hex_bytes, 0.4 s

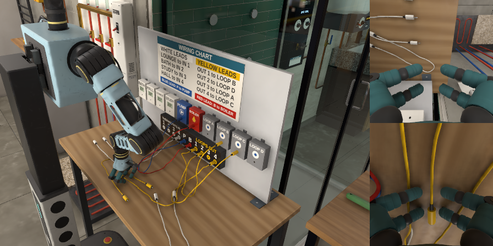R -262 891 1062, 2 100 -1, -58 0 -81, 24, tips 19 -20 109, 19 20 109, -19 19 108, -19 -20 108. L -397 679 1511, 3 100 3, -62 0 79, 24, tips 19 20 109, 19 -20 109, -19 -20 109, -19 20 109. Base. Camera 884, 0 49 87, 100 -1 0

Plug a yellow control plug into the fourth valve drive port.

800800800800800800DF78008488038007BB8018007CB804800839805800800800800800800C99800800800800800800800800800800800800800800800
